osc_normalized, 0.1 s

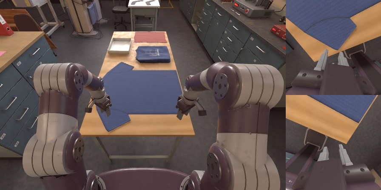R 408 -209 984, -1 1 -100, 58 -82 -1, 36. L 458 218 934, -1 0 -100, -59 -81 0, 36. Base. Head 0 48. Camera 21 0 1571, 67 0 -74, 0 -100 0

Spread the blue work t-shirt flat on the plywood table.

[0.068, -0.036, -0.059, 0.002, 0.001, 0.104, 0.22, -0.007, 0.003, -0.038, -0.013, 0.006, -0.106, 0.23, 0.000, 0.000, 0.000, 0.000, 0.000]
